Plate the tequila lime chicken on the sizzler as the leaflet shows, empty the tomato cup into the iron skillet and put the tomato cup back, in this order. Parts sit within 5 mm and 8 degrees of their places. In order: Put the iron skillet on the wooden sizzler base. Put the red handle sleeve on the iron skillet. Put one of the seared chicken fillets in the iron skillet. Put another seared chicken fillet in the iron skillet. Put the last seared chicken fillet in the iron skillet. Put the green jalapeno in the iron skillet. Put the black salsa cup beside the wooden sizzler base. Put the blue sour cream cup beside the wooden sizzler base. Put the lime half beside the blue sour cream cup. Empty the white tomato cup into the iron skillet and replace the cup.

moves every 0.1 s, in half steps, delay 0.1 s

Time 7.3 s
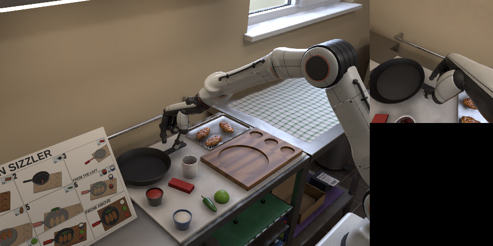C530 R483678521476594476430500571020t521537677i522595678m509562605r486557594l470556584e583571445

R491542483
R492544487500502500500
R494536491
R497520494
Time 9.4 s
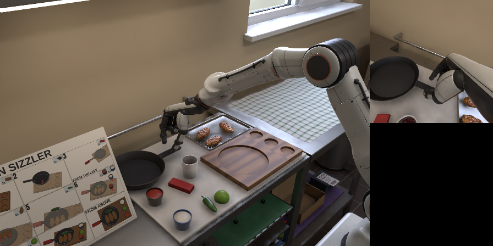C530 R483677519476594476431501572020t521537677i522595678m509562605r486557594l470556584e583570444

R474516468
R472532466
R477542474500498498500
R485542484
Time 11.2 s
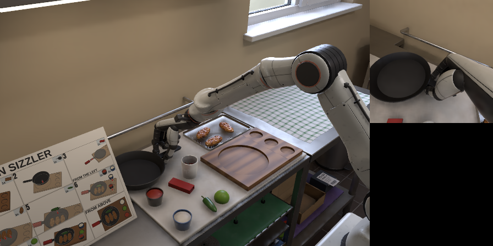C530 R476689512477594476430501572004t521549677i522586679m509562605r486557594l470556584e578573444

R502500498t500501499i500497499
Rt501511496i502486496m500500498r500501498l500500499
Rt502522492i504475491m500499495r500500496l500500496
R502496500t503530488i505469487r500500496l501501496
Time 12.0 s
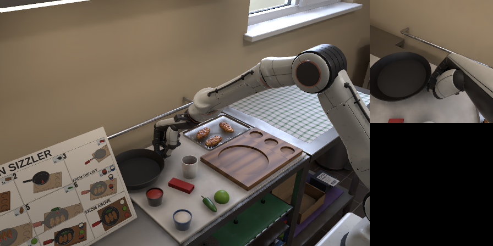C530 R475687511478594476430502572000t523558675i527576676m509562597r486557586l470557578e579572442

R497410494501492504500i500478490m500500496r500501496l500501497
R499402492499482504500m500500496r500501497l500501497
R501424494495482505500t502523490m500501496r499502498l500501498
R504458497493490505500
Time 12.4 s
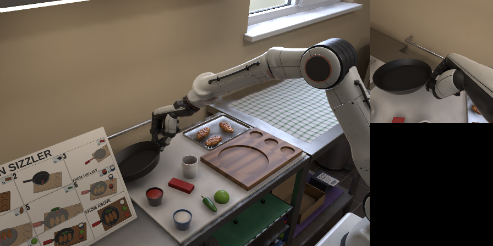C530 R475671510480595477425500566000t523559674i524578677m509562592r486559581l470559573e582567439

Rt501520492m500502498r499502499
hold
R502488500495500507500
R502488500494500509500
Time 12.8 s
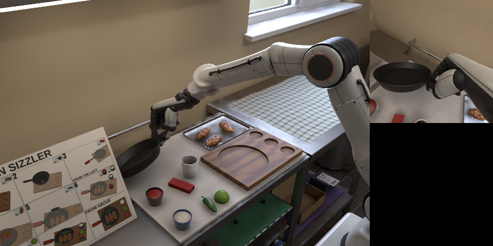C530 R475669509481595476423501564000t524560674i524578677m509564590r486561580l469559572e582567439

R502488500492500510500
hold
R502490502493500507500
R502490500493500507500
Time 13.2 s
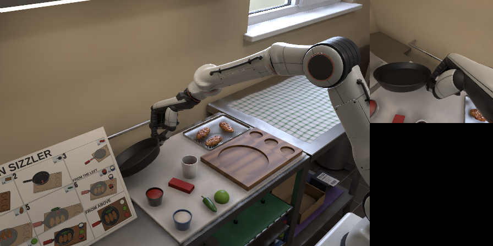C530 R475668509480595475423500563000t524560674i524578677m509564590r486561579l469560572e582568439

R504490499
R504490499493500507500
hold
hold
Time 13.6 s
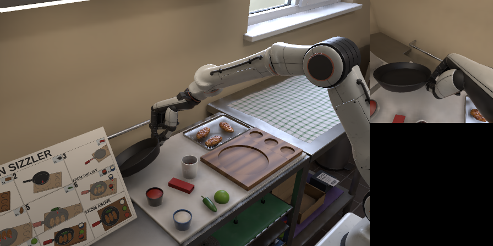C530 R475668509479594474423500563000t524560674i524578677m509564590r486561579l469560572e583568440

R508474499493492507500
R513460496493484507500t500519492i504475489m500500499
R517456493494474509500
R520464488493466507500
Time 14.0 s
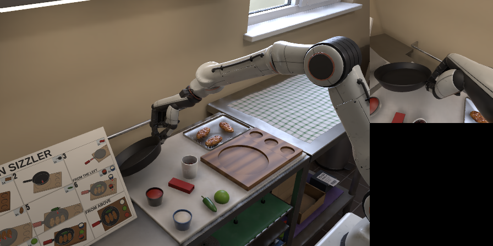C530 R476664508480594473418499557000t524560674i523578677m509564589r486561579l469559572e584567440

R526474487493462507500
R530478485493462507500
R534482484491462508500
R537486481491460506500
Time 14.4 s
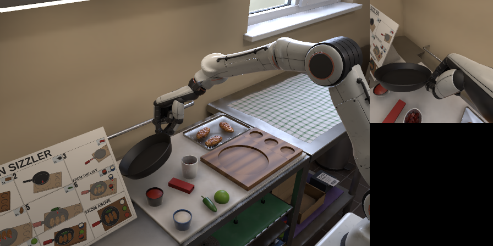C530 R482660505487594469405498531000t524559674i523578677m509564589r486561579l469560572e585569444

R537490481489460506500
R537490481489462506500
R539492481489462506500
R539492477489460506500
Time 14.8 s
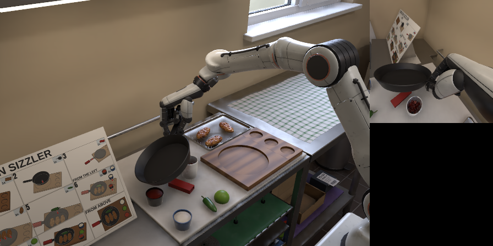C530 R489659501495594466400495503000t524559674i523578677m509564589r486561579l469560572e585572448

R541492477489460504500t499520492
R541494477488462502500
R541494477488462502500
R540494475488460502500
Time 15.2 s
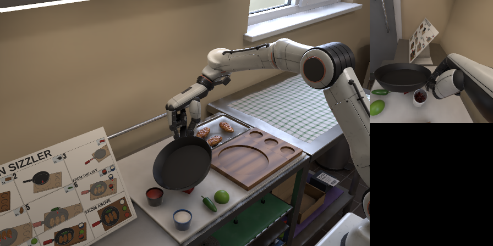C530 R498659496502594465404492474000t524559674i523578677m509564589r486561579l469560572e585575451

R542494474490460500500
R542494474489462498500
R542494474489462498500
R540496475489460498500t498520492i505475488
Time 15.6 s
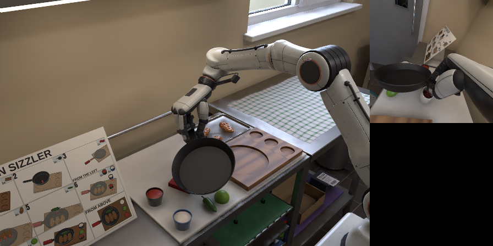C530 R507659492510594467416491447000t524559674i523578677m509564589r486561579l469560572e583577453

R540496475489460496500
R540496475489460496500
R540496475491462495500
R541496477493462493500
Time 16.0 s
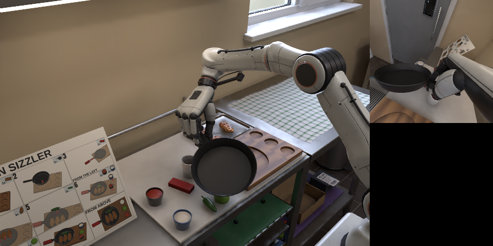C530 R515659487517594472435489424000t524558674i523577676m509564589r486561579l469560572e581578453

R541496477493462493500
R537498477493462493500
R537498479494460491500
R537498481494460491500
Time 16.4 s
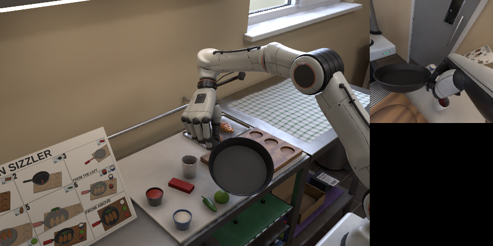C530 R523659484524595479460489409000t524558674i523577676m509564589r486561579l469560572e579578451

R535498482496462490500
R534500484496462489500
R532500486496462489500
R530500489498460488500
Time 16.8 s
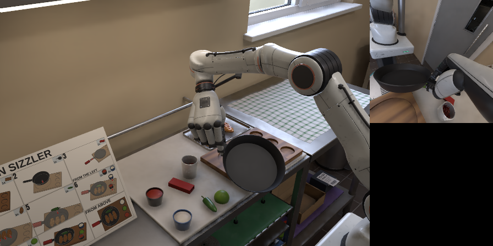C530 R529659482529595488488491401000t524558674i523577676m509564589r486561579l469560572e577577448

R529500489500462488500
R527500491500462488500
R526500495500462488500
R520502498500460488500t497520492i505474488
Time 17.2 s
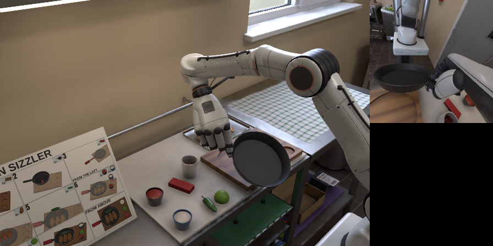C530 R534660482532595498517492402000t524558674i523577676m509564589r486561579l469560572e574576444

R516504501502460487500
R513504504502462487500
R510506508502462486500
R504510511502462486500
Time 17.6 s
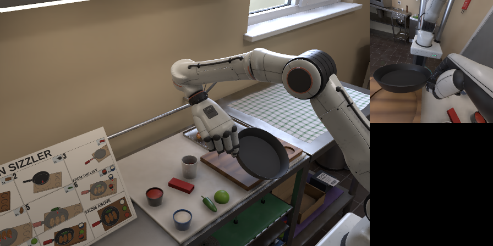C530 R536662484533594508545492411000t523558674i523577676m509564589r486561579l469560572e571577441

R497512515503462485500
R493514517503462485500
R487516519502464486500
R485516519502468487500
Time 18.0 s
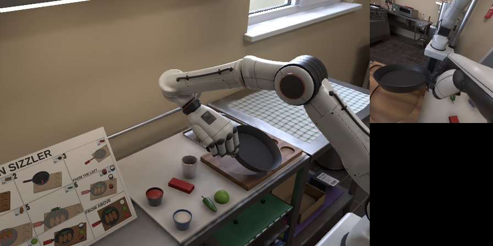C530 R534666489534593516568488427000t523558674i523577676m509564589r486561579l469560572e565581440

R489512516504474489500
R492508514504482489500
hold
R502496500507496493500
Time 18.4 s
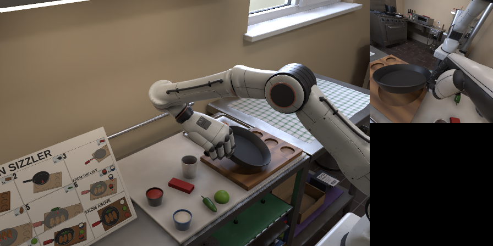C530 R531671492535592519578483440000t523557674i523576676m509564589r486561579l469560572e561586440

hold
hold
R504490499511500492500
R504492499512500490500
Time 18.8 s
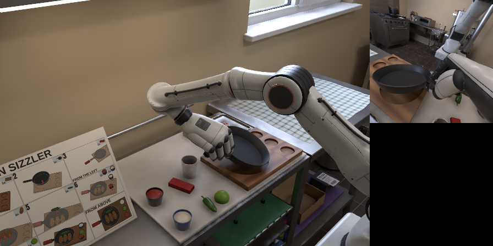C530 R531671492535591520579483441000t523557674i523577676m509564589r486561579l469560572e561585440

R508492501512502488500
R517494505510504486500
R519502505508504486500
R514518502504504489500
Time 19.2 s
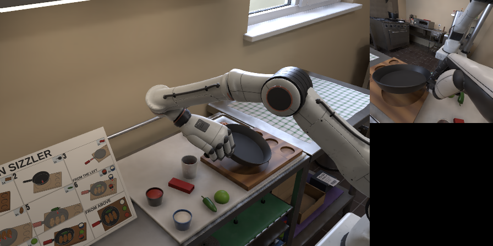C530 R533671493541588523577481439000t523557674i523576676m509564589r486561579l469560572e560587441

R506526497505504491500
R499528496506502491500
R497524494
R497520494
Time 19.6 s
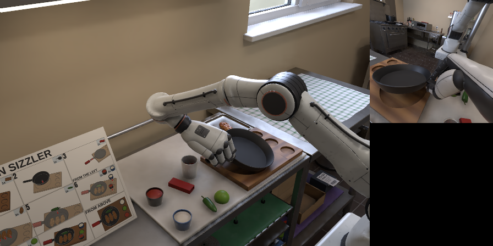C530 R534678493544587522575478437000t523557674i523576676m509564589r486561579l469560572e557593442

R499514494
R499510494
R499504496i504478489
hold
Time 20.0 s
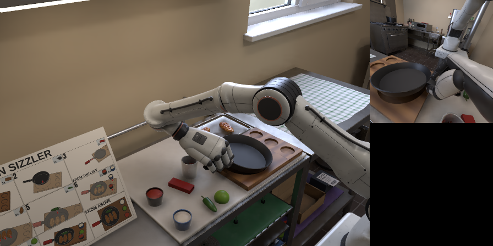C530 R533682493545586523575477437000t521554675i524574675m509564589r486561580l469560573e556595443

hold
hold
Rt500525491i501479491l500500499
hold
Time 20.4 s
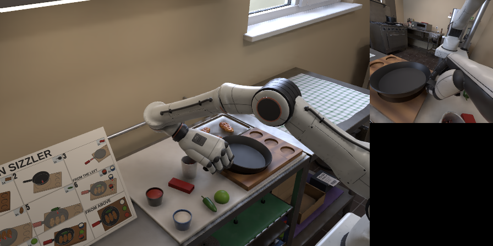C530 R533682492545587522575478437000t521554675i526574675m509564589r486561580l469560573e556595443

R504494497
R504496499
hold
R504494499t503526490
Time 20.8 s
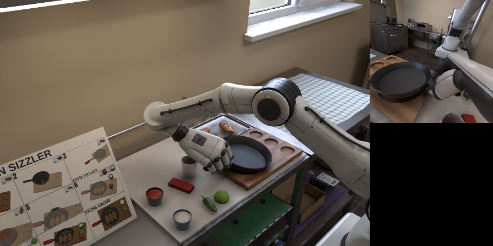C530 R533682493545586523575477438000t520554675i524574676m509564589r486561580l469560572e556595443

hold
hold
R504502499502502512500t501513496i502490496
R504504499506504521500t500499500i500499500
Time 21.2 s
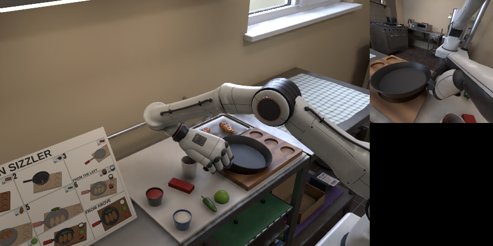C530 R533683493543588523575480437000t520554675i524574675m509564589r486561580l469560572e557593442

R502500502508504521500i500501500
R500498500507502517500t501499500i500502500
R500498500504502510500t501499500i500501500
Rt501497500i500500499
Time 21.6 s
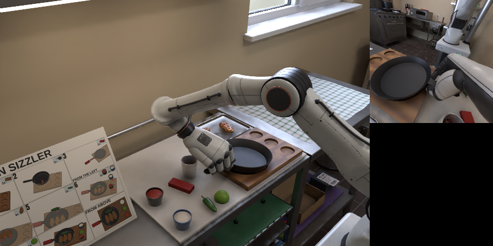C530 R532684493533591526575491435000t519550676i523580677m509564589r485561580l469560572e560587441

R502496500500500502500t502491500i499509500m500498506r500498505l501497503
Rt502483501i498518500m500499506l501497507
Rt502480501i499521500m499499511r501496506l501498505
Rt500488501i499518500m499500506r500499507l500499503
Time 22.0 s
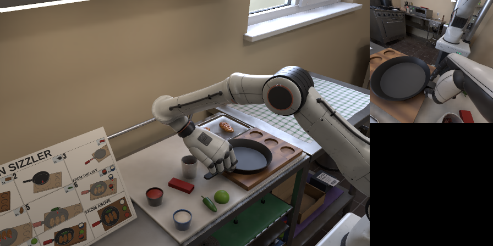C530 R532684493532591526575492435026t522533677i521598677m509562596r486558585l469557578e561586441

Rt500498500i500512500m500501505r500499506l501498504
Rt500503500i500505500m500500503r500501505l501498504
Rt500504500i500496501m500499505r500500503l501499503
Ri500492501r500500502l501500502
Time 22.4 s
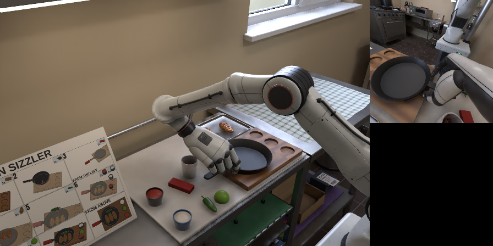C530 R532683493532591526575492435033t522531677i521608678m509562603r486557592l470555582e561586441

Rt500503500l500501502
Ri500495500r500500501
R502490498l500501501
R499480494i500497500
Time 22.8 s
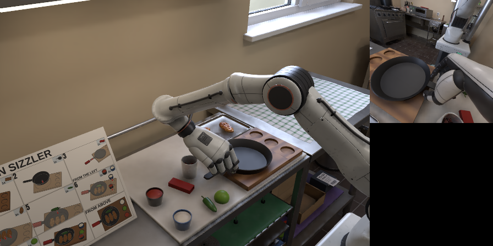C530 R532683493532591526575492435027t521534677i521601678m509561605r486557594l470555584e561586441

R499466492499506504500t500499500
R501458492495512509500
R505458493493520516500i500500499
R507462495491528520500
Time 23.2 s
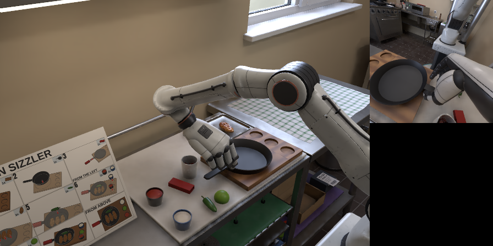C530 R531675491527594521570496429027t521533677i521600678m509561605r486557594l470556584e565581440

R505470493491530520500
R498476490490530522500i500500501
R491482485490530522500
R487488484490528522500
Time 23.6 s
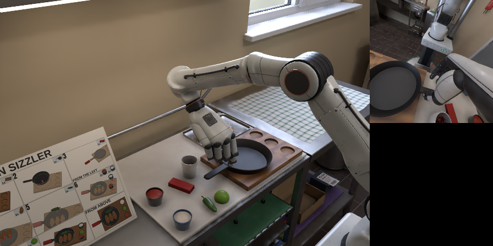C530 R529670488515598510553500415027t521533677i522601678m509561605r486557594l470556584e572576442

R483492485492528522500
R481494485492530522500
R481494485492530522500
R479498485492530524500
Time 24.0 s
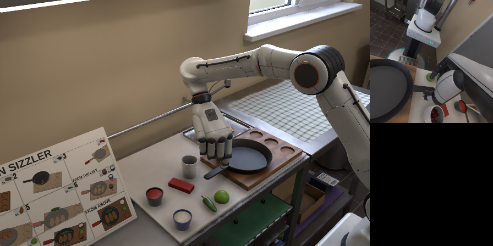C530 R524669484501600502532502405027t521533677i522601679m509561605r486557594l470556584e577573443

R477498486492528524500
R477498486494528521500
R475498486496530521500
R475498486496530523500
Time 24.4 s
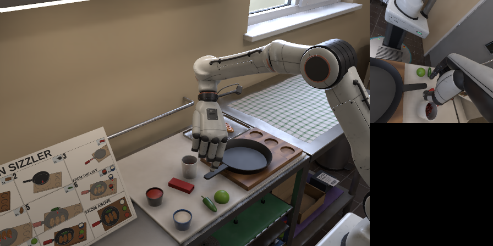C530 R517669481485599500510501400027t521533677i522601679m509561605r486557594l470556584e583568441

R474498488496530523500
R473500486498530523500
R471502487500530522500
R471500487500532522500
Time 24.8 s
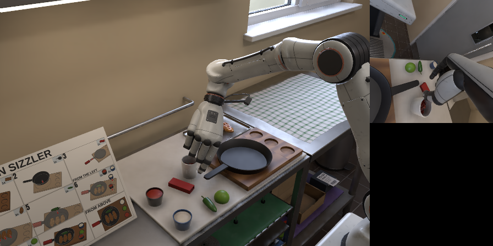C530 R510669478470595504486499401027t521533677i522601679m509561605r486557594l470556584e589563437

R471500485502532522500
R471504485504530522500
R471508487505528519500
R476510488505528515500
